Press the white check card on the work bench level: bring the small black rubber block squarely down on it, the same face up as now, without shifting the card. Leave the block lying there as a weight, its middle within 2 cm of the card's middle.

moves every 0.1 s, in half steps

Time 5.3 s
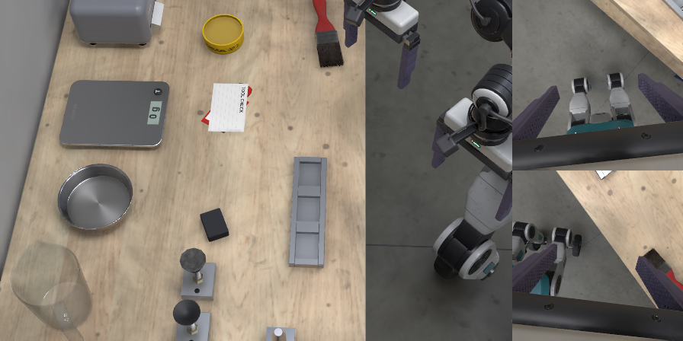C558 R536815499500600500435500576128e557762570 L569806424500600500434500575128e627757380

R500500500500500500462
R493502493500500502500
R480506484498502504500
R459514469495506508500
R439520453493508513500
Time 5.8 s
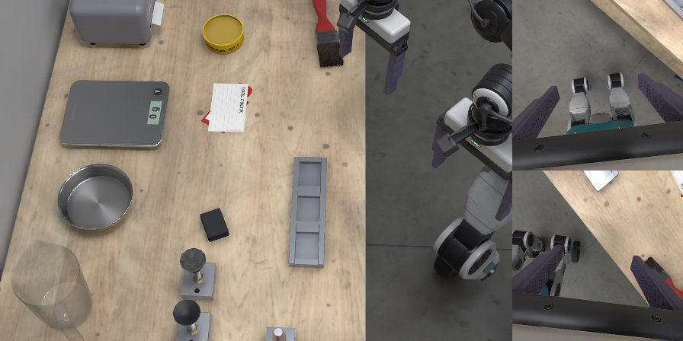C558 R530817495496600498437499577100e555760568 L569806424500600500434500575128e627757381

R424524441490510517500
R416526437488510519500
R413526434488510519500
R411526434488510519500
R411524432486512521500
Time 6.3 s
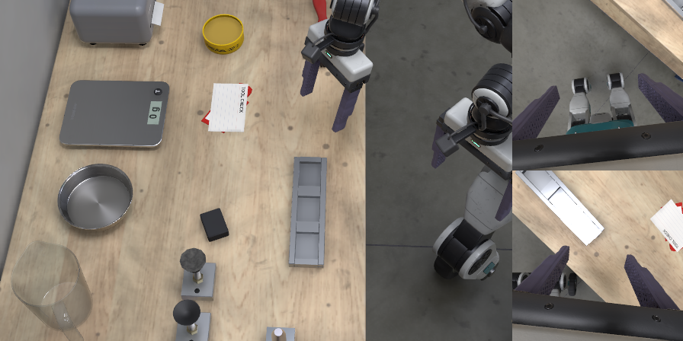C558 R509824479481598491444496583090e548754555 L569806424500600500434500575128e627757381

R411524432486512521500
R413524434488510521500
R413526434488510521500
R411524432488510521500e468502440
R411522434488510521500e462518444
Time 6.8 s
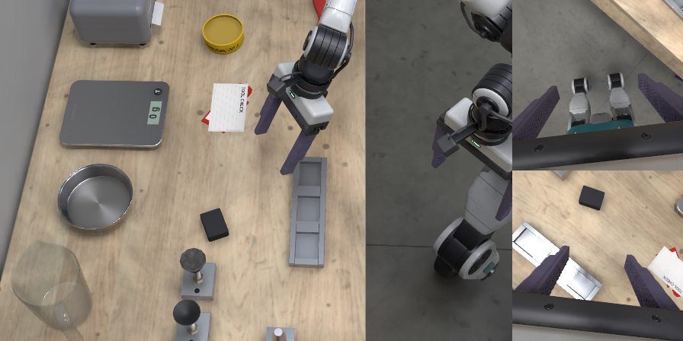C558 R483831459462591484454496589090e540751539 L569806424500600500434500575128e627757381

R413526434486512519500e457530447
R412530436486512519500e455540447
R416534439488510521500e460540443
R422542441488510521500e464544444
R431546450490508517500e469544450
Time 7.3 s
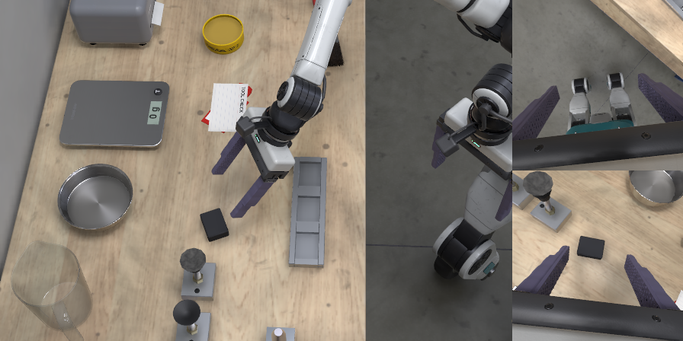C558 R463840444447582481463498593090e529761523 L569806424500600500434500575128e627757381

R444544460491506513500e477536453
R459534471493506511500e486524462
R472524481495504510500
R485514488
R494506495
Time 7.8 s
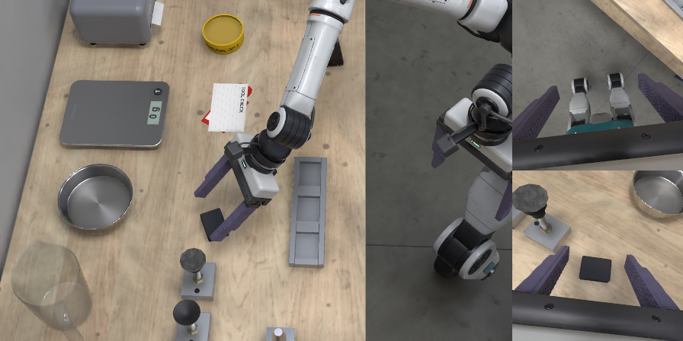C558 R453849437440577479467500594090e525768513 L569806424500600500434500575128e627757381

hold
hold
R500512502
R502524502
R504534502
R504536500
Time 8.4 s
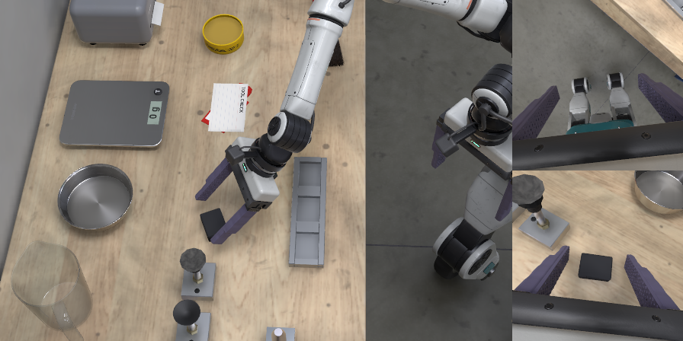C558 R454853437439577479467500594090e524769513 L569806424500600500434500575128e627757380

R504532500
R504526500
R502514500
hold
hold
R500500500500500500460
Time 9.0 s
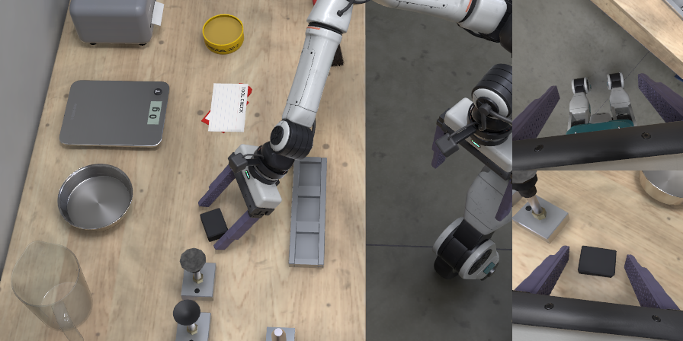C558 R454859437439577479467500594090e524771511 L569806424500600500434500575128e627757380

R500500500500500500460
R500500500500500500460
R500500500500500500460
R500500500500500500460
R500500500500500500490
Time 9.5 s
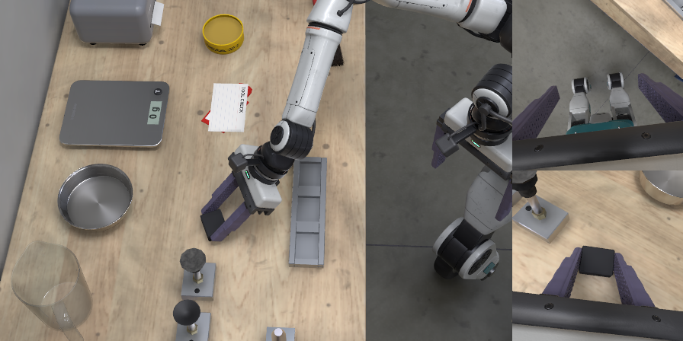C558 R454859437439577479467500594051e524771511 L569806424500600500434500575128e627757380

R500500500500500500490
R500498500500500500490
R500498500500500500490
hold
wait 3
R500484500
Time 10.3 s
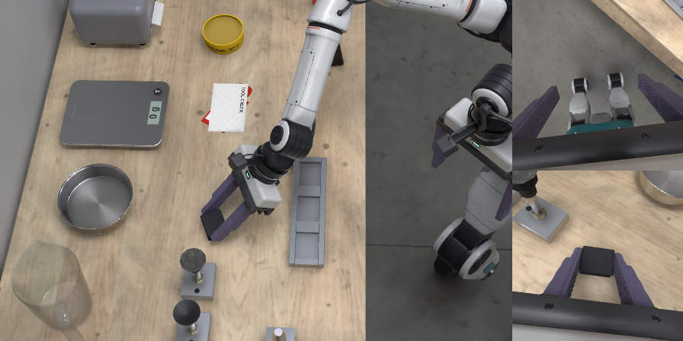C558 R454859437439577479467500594050e524771512 L569806424500600500434500575128e627757380

R500466504
R501450524500504500500
R505446549500508500500
R505462579500514500500e511484570
R507486599500516500500
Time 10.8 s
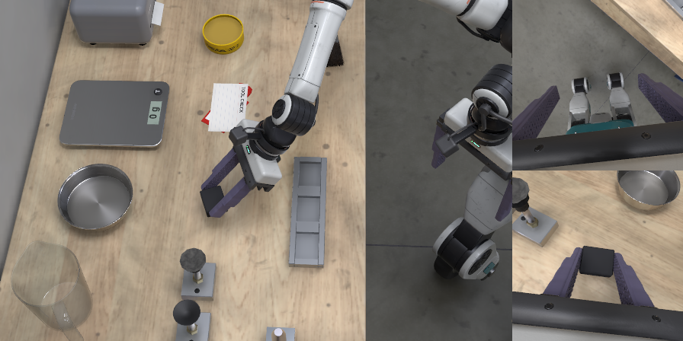C558 R455847448438576482472500596050e526766522 L569806424500600500434500575128e627757380

R506500609500518500500
R506500609500518498500
R506498609500518498500
R508500610502518500500
R508502612502518500500e525534585
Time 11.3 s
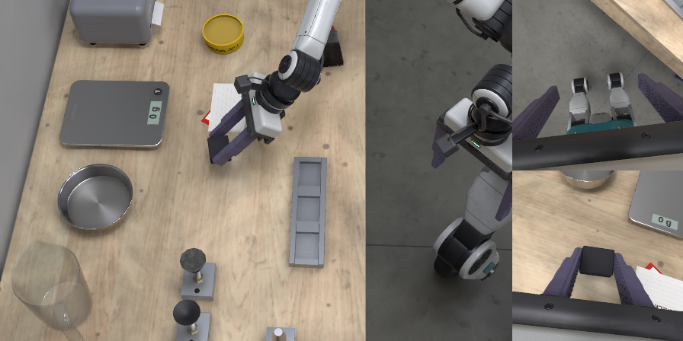C558 R457847477436577492488501599050e531768546 L569806424500600500434500575128e627757380

R508500612502520500500e529548588
R506500609500520500500
R507500603502518500500
R505506579502514500500
R504512555502510500500e516602540
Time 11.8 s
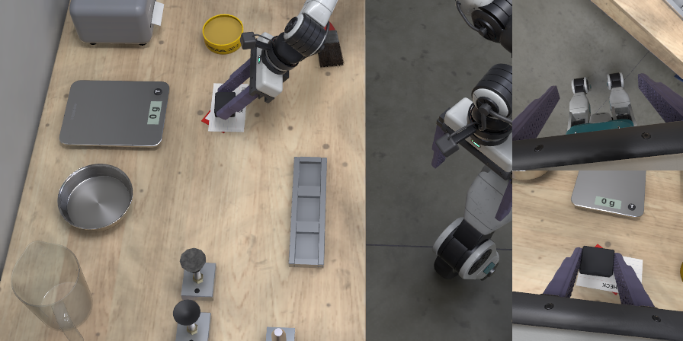C558 R459847504436576501503501600050e540787568 L569806424500600500434500575128e627757380

R502514540e510640521
R503520530502506500500e511622509
R503526525e510560503
R501514510
R500506504
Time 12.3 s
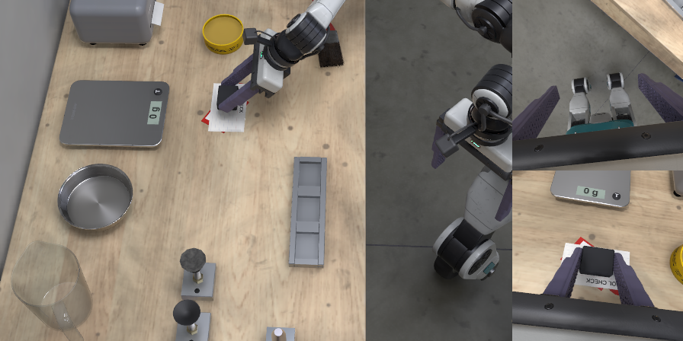C558 R460852511436576504507500600050e542810571 L569806424500600500434500575128e627757380

hold
R500500500
hold
R500504500
R500508500
R500510500
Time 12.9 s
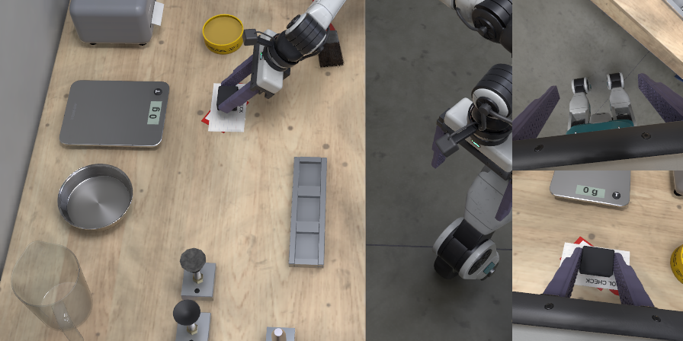C558 R460853511436576505507500600050e542811571 L569806424500600500434500575128e627757381

R500510500
R500510500
R500510500
R500510500
R500510498
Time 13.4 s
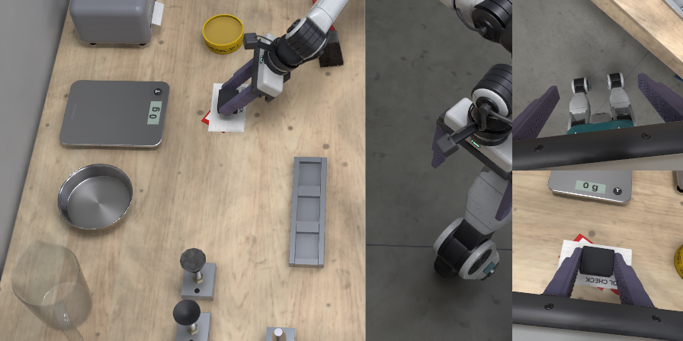C558 R460856511436576505507500600050e543812571 L569806424500600500434500575128e627757381

R500510498
R500510500
R500510502
R500510500
R500510500
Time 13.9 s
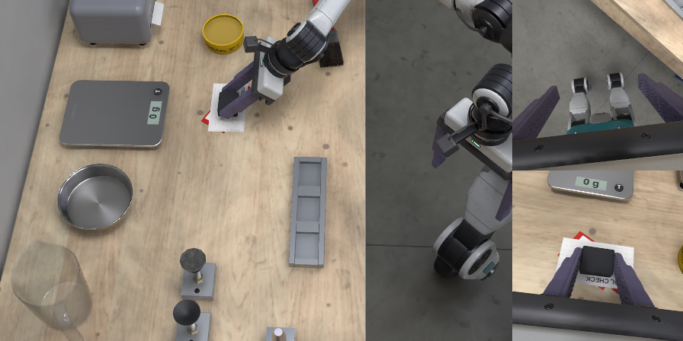C558 R460858511435576504507500600050e543812571 L569806424500600500434500575128e627757380

R500510500500500498500
hold
hold
R498502500500500500500
hold
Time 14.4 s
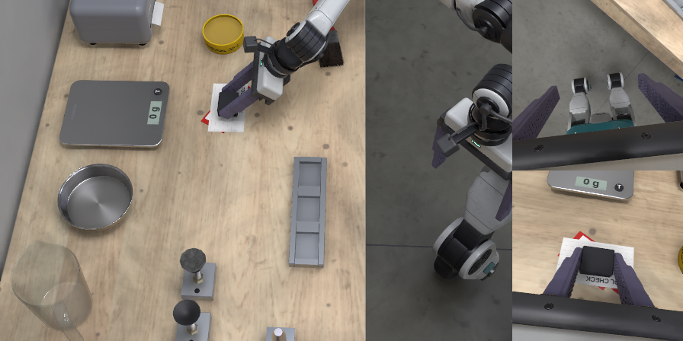C558 R460858511436576504507500600050e543812571 L569806424500600500434500575128e627757380

hold
hold
hold
R500500500
hold
hold
hold
R500500500500500500534
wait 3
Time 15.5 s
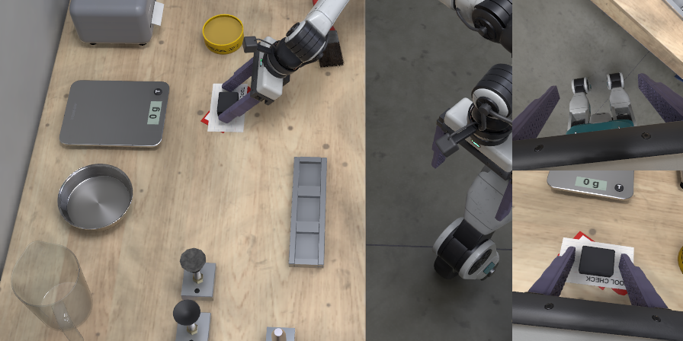C558 R459858511436576504507500600082e543812571 L569806424500600500434500575128e627757381

hold
hold
R500498500500500500540
R502490500500500500540
R504472500500500500523
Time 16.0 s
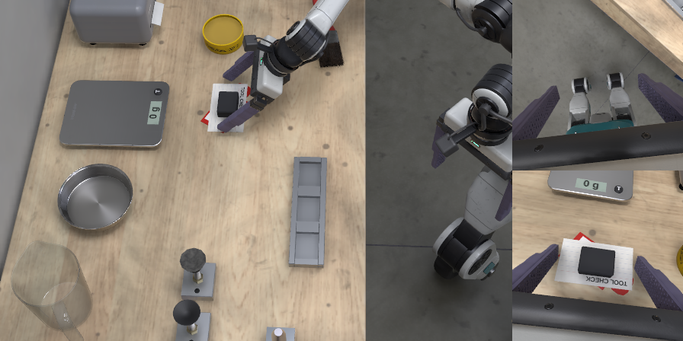C558 R459857511436576504507500600124e543812571 L569806424500600500434500575128e627757381

R510450499
R518432498
R530424497
R536430498
R536442498
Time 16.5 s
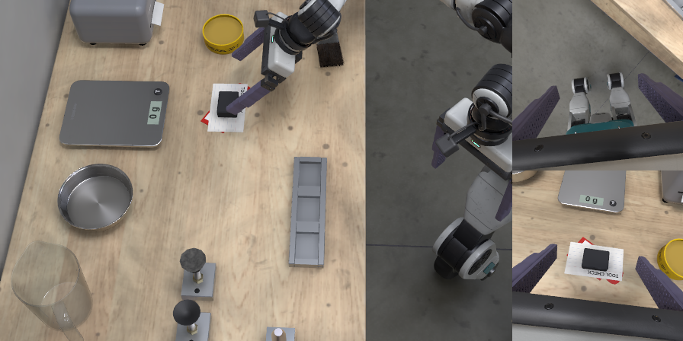C558 R467838510436576504507500600128e542810571 L569806424500600500434500575128e627757381

R530454499
R520468498
R512482499
R506492501
R502498500
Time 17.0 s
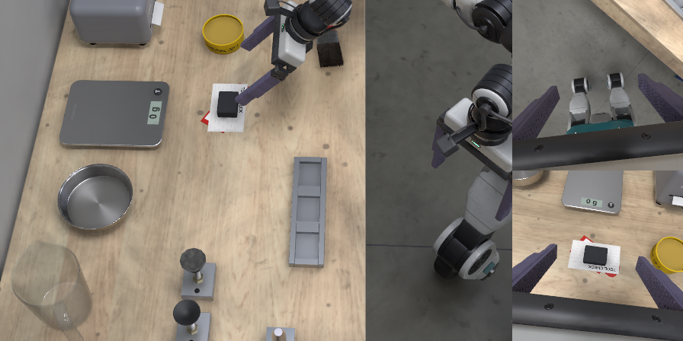C558 R471832510436576504507500600128e542809571 L569806424500600500434500575128e627757381

hold
hold
hold
hold
hold
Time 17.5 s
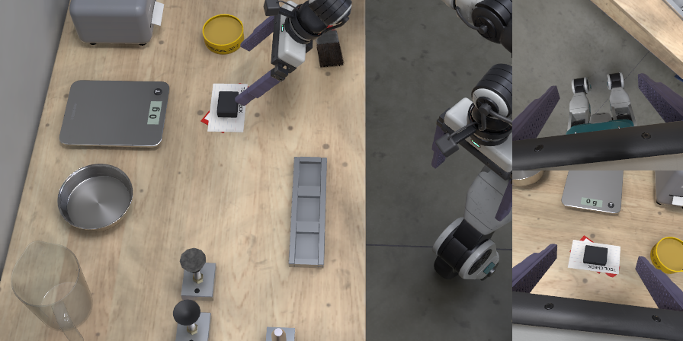C558 R471832510436576504507500600128e542808571 L569806424500600500434500575128e627757381

hold
hold
hold
hold
hold
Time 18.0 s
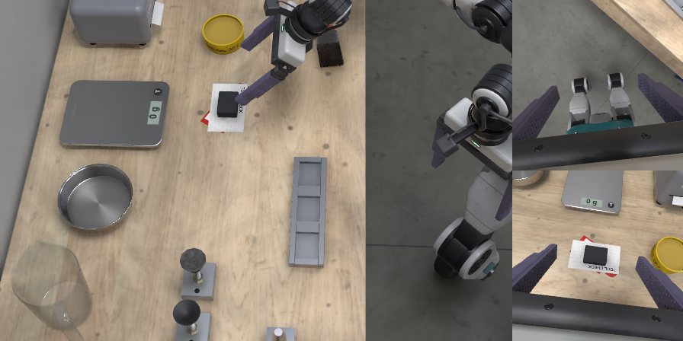C558 R471832510436576504507500600128e542808571 L569806424500600500434500575128e627757380

done
